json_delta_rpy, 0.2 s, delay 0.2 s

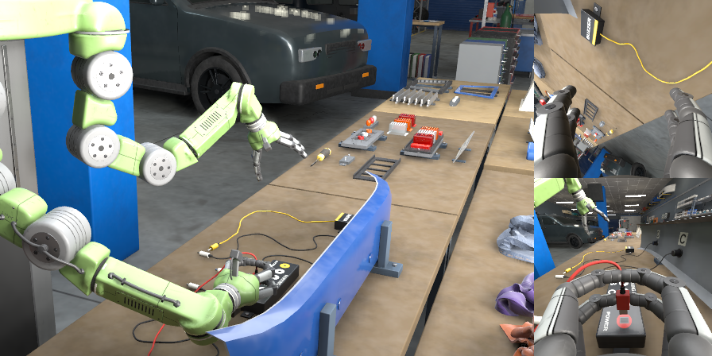R 514 149 92, 0 100 -4, 100 0 0, 0, tips 19 -6 129, 18 3 129, -18 14 129, -18 -15 130. L 351 664 178, 28 50 -82, -80 -35 -49, 126, tips 18 74 147, 18 -74 147, -18 -74 147, -18 74 147. Base. Camera 1010 -989 705, -37 88 -31, 92 40 2

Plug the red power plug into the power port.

{"right": {"position": {"x": 1.0, "y": 0.0, "z": -3.6}}}
